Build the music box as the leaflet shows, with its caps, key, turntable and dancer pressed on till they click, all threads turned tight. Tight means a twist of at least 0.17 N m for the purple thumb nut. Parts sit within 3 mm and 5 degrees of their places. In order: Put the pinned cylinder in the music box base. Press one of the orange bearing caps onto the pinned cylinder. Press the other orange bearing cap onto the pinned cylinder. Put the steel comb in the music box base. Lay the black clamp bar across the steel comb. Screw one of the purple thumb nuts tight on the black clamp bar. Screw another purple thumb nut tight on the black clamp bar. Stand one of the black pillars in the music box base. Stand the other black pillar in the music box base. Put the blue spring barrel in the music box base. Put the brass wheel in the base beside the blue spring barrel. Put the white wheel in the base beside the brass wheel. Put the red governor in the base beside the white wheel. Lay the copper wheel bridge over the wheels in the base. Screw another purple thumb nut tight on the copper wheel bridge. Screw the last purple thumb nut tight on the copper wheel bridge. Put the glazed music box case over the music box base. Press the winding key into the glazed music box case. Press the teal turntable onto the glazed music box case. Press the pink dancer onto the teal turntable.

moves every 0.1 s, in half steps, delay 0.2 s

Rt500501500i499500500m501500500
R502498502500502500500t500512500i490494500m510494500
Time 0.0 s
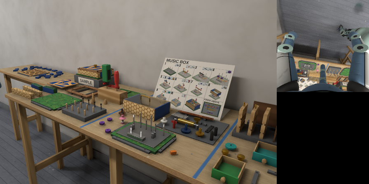C517 R405536359500600499440501580142t500418647i571541647m429541647e345459421

R507494505500504500500
R520506515500510500500t500511499i491495499m509495499
R535526528500520500500t500507499i491495499m509495499
R549544540500528500500t500506500i490495500m510495500
R561554548500532500500t500505500i490494500m510494500
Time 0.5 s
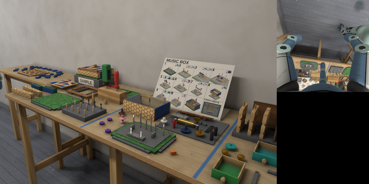C517 R408537362500600499445501583122t500431647i560534647m440534647e346459421

R566560550500534500500t500506500i489494500m511494500
R566560552500536500500t500507500i490494500m510494500
R564560552500536500500t500508500i490494500m510494500
R564558550500536498500t500508500i490494500m510494500
R563556548500534498500t500508500i490494500m510494500
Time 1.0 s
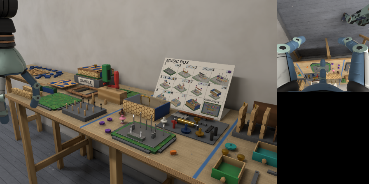C517 R425552375499600499474501596092t500441646i544526647m456526647e356465423

R559554546500532498500t500509500i490494500m510494500
R546544538500526500500t500510500i490494500m510494500
R531532526500520500500t500512500i490494500m510494500
R518524514500512498500t500512500i496497500m504497500
R509520507t500512500i496497500m505497500
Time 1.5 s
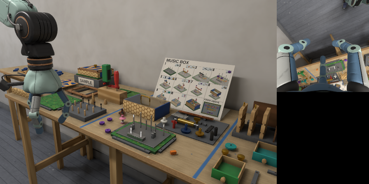C517 R439566387499600499502501600061t500455647i530517647m470517647e367473426

R504512502t500509500i499500500m501500500
Rt500512497i482490493m518490493
Rt500505500i498499500m501499500
Rt500514495i483490492m517490492
Rt500499502i507504503m493504503
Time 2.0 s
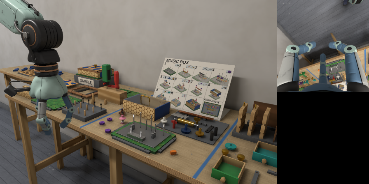C517 R441569388500600500505500600028t500473645i517510644m483510644e369476426

B502498502
Rt500493503 B509494506
B518488511
B527483516
B535477521
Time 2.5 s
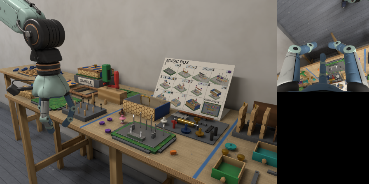C517 R446569390501600500503500600038t500472647i523513647m477513647e374475427

B542473526
B546470529
B550468531
B552466532
B553466533
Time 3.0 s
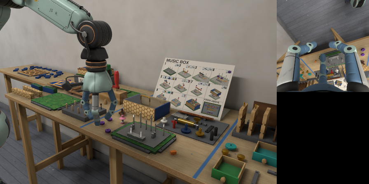C517 R475569405500600500495500600039t500472647i524514647m476514647e396475434

B552467533
B550468531
B546471528
B539475524
R496498500 B533479521
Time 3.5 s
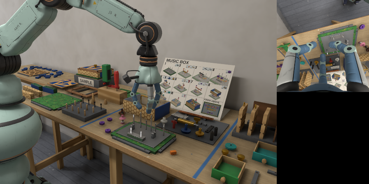C517 R513569429500600500483501599039t500472647i524514647m476514647e431475449

B525483516
B516489510
hold
hold
hold
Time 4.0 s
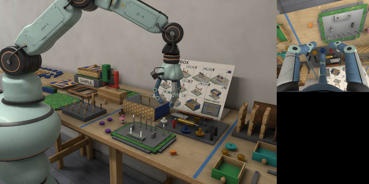C517 R532570444500600499477501597039t500472647i524514647m476514647e451476460

hold
hold
hold
hold
hold
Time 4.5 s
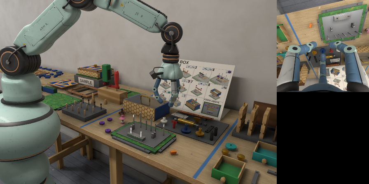C517 R531569443500600500477500597039t500472647i524514647m476514647e451476460

R503494504500502500500
R509492511502508498500
R519506528504518499500
R531524544504528497500
R543538560506538497500
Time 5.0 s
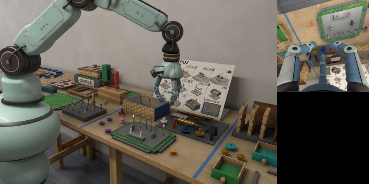C517 R532568445501600501481499598039t500472647i524514647m476514647e451476460

R550542569509546495500
R550546571511548495500
R550544571511548495500
R550544571512548497500
R550544573512546497500
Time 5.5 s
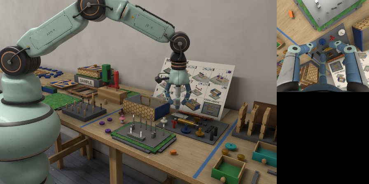C517 R544579462505600507520492598039t500472647i524514647m476514647e459485465

R547540564510542497500
R540536555510538497500
R529528542508528499500
R519522526506518499500
R510516513504510499500
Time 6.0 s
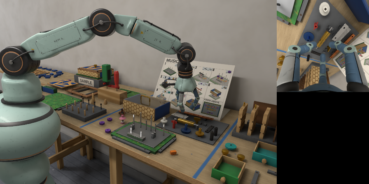C517 R556589480511599513555483582039t500472647i524514647m476514647e466500471

R505514507
R502510502
R500504500
hold
hold
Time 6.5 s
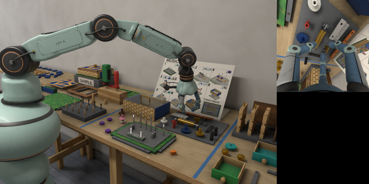C517 R558593483512598515560481578039t500472647i524514647m476514647e468504473

hold
R500514500
R502530502
R504546502500498500500
R504552502
R502546502
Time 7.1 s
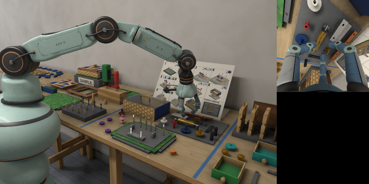C517 R558597483512598515560481578039t500472647i524514647m476514647e469506473

R502534502500500498500
R500524500
R498518500
R500510500
hold
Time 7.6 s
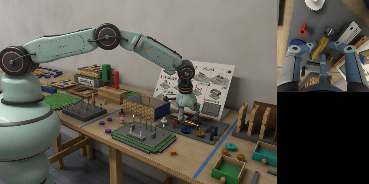C517 R559608483512598515559480578039t500472647i524514647m476514647e471513473

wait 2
Rt500506500i496497500m504498500
hold
Rt500506500i495497500m505497500
Rt500500499i495498500m505497500
Ri495498500m505497500
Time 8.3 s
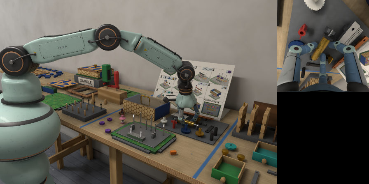C517 R559608483513598515559480578033t500475647i521512647m478512647e471513473

Ri500500499m505497500
Ri502500500m505497500
Rm505496500
Rm506496499
Rt500501500m506496499
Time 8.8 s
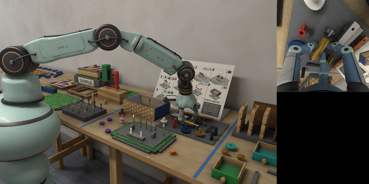C517 R559608483513598515559480578028t500474647i518511646m484510647e471513473

Rm507495499
Rt500501500
Rm506495499
R500502500i499500499m505495498
Rt500508498i492496497m509493494
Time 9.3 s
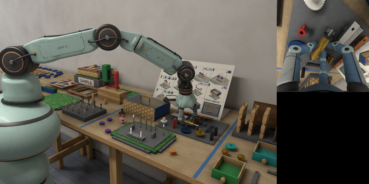C517 R559608483513598515559480578025t500473647i520511647m490508648e471513473

Rt500513495i485492493m515489489
Rt500517493i481489490m519486485
Ri487492492m516486487
Rt500517493i491492494m513486489
Ri492492495
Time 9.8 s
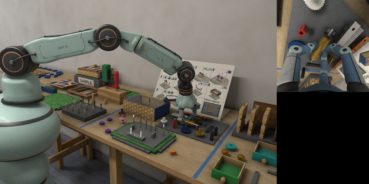C517 R559609483513598515559480578014t500475647i510507643m498507645e471513473

hold
hold
R498482500m512485490
R498462500
R498434500
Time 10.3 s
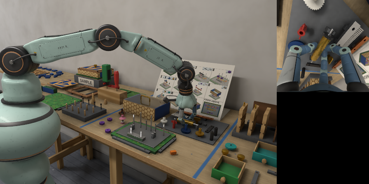C517 R559609483513598515559480578013t500476646i510507643m498507645e471513473

R496416498i489493493m510485490
R481422490
R462440481
R437460470
R418476460
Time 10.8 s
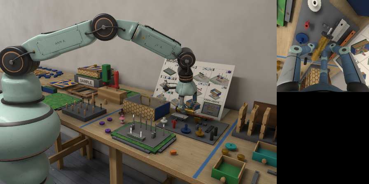C517 R557592483513598515559480578012t500475647i510506643m499506645e467502473

R407482454m509484490
R405484454500498502500
R405484456
R407484454
R409486455
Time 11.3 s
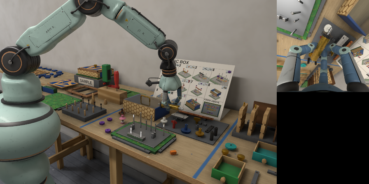C517 R533585471513598516559480578012t500475647i510506643m498506645e451475468

R413492457
R429506467m508484491
R447520475
R468532484
R481542490
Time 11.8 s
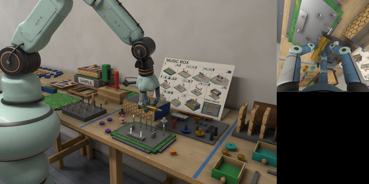C517 R513583461513598515559480578012t500475647i510506643m498505645e440465464

R491546495
R496546498
R498546500
R500546502
R500536500t500518492m507484492
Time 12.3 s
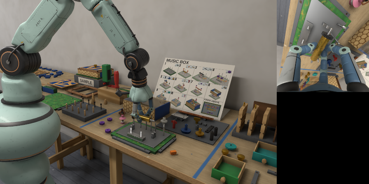C517 R508594458512598515559480579012t500475647i510506643m498505645e444468462

R500526500
R500514500
hold
hold
hold
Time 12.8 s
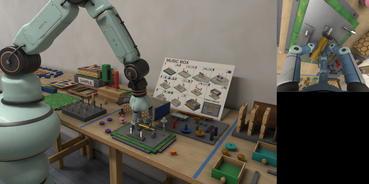C517 R508603458512598515559481579012t500475647i509506643m498505645e448472461

hold
R502504498502502502500m507483492
R504510499
R504514499502502502500
R502514500
R500514500
